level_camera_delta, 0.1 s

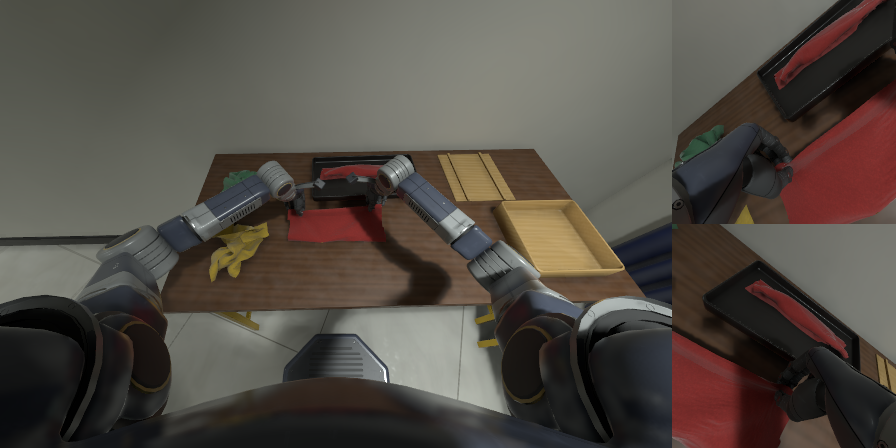R 119 619 464, -5 97 -22, 0 22 98, 0, tips 15 42 122, 21 55 125, 5 56 124, -13 52 121, -27 54 110. L -120 622 445, 5 97 -22, 0 -22 -98, 0, tips 16 -42 122, 21 -56 124, 5 -58 124, -12 -55 122, -28 -56 109. Base. Head 0 57. Camera 673, 0 84 54, 100 0 0

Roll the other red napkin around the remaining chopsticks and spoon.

R501515507495500500500t500505498i500496499m500500500r500501500l500501500 L500513506495500500500t500498499i500502500m500500500r500499500l500500500 B500500500
